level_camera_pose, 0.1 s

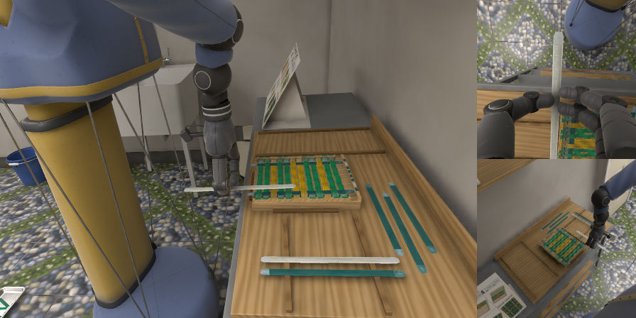R -62 406 638, 1 100 0, 11 0 99, 4, tips 0 -14 158, 15 12 160, -15 13 160. Base. Camera 499, -4 46 89, 100 9 0
R485601410501600500511500599004t500500500i500500500m500500500 B500500500

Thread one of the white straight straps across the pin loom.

R473602419500600500510500599000t500503499i500499499m500499499
